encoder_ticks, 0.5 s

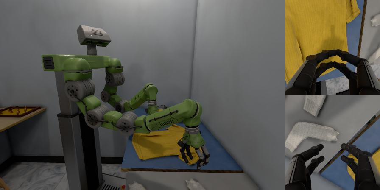R joints 0 33 37 46 126 138 -15, 669 -202 104, 14 -2 -99, -78 62 -13, 45, tips 18 -31 147, 18 30 146, -18 31 146, -18 -31 146. L joints -20 -32 85 75 128 150 -113, 439 27 127, 19 -24 -95, 23 -93 28, 0, tips 19 14 141, 18 4 139, -18 -3 140, -18 7 141. Torso joints 610. Base. Camera 601 -816 563, -27 93 -24, 96 28 -1
2046,2421,2473,2572,3480,3620,1878,45,18,-31,147,18,30,146,-18,31,146,-18,-31,146,1824,1688,3019,2906,3503,3759,767,0,19,14,141,18,4,139,-18,-3,140,-18,7,141,610,0,0,2048

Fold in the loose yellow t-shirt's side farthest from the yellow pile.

2046,2421,2473,2573,3480,3620,1878,45,18,-31,147,18,31,146,-18,31,146,-18,-31,146,1824,1688,3020,2906,3503,3759,767,0,18,0,135,18,20,126,-18,18,126,-18,-15,126,610,0,0,2048
